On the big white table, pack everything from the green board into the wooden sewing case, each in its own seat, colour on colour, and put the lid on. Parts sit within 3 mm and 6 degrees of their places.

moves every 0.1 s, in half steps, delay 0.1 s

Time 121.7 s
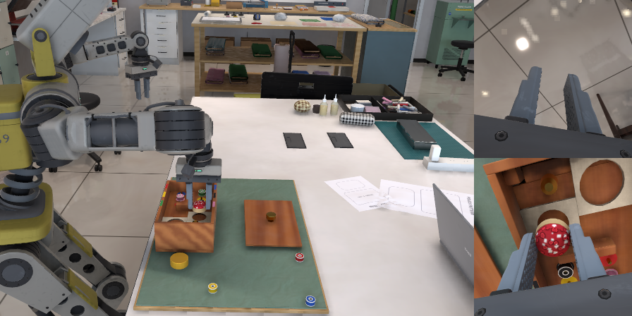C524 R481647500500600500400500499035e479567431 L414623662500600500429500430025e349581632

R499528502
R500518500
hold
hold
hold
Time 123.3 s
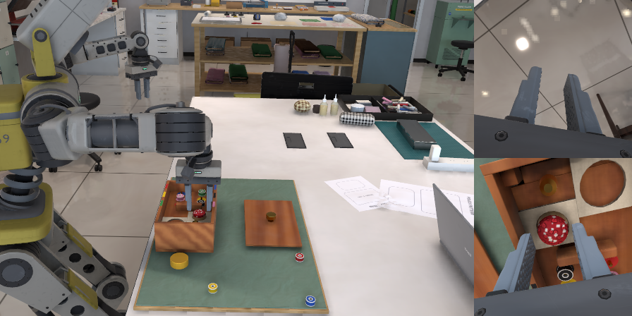C524 R481645499500600500400500499040e479567431 L414623662500600500429500430025e349581632

R475480420500530500500
R470500404500536500500
R470510404500534500520
R473528417499530502500
R479546431499524502500
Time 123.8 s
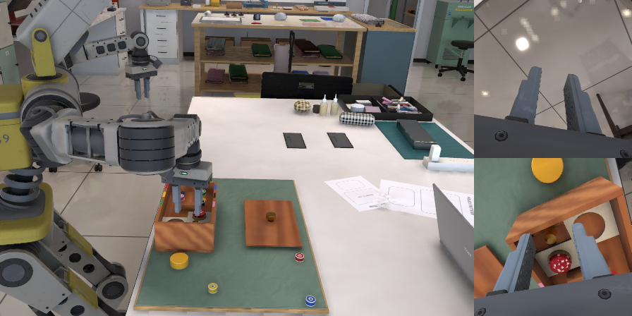C524 R475640479501600501403500524048e467568409 L414623662500600500429500430025e349581632

R487556455497516501500
R494556477498508499500
R498544490500504500500
R499530493500502500500
R499514497
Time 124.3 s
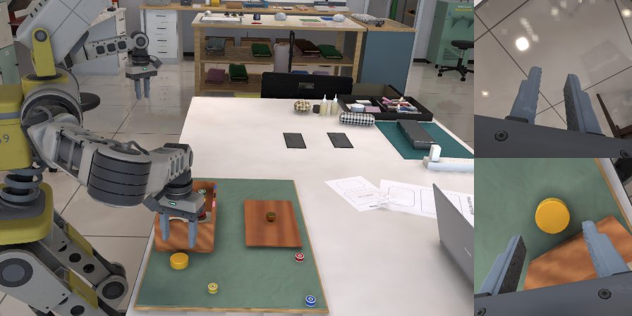C524 R472653469500600500407500537060e459576401 L414623662500600500429500430025e349581632

R498504499
hold
hold
R502516501e504512502
R501534503e507524504
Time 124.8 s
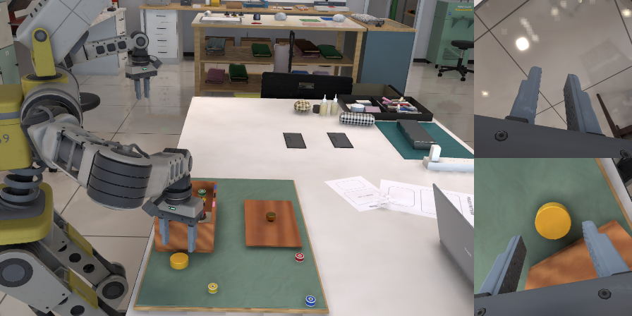C524 R472655468500600500407500537060e459576401 L414623662500600500429500430025e349581632

R501544503
R502542501
R500532500
R500520500
R500510500
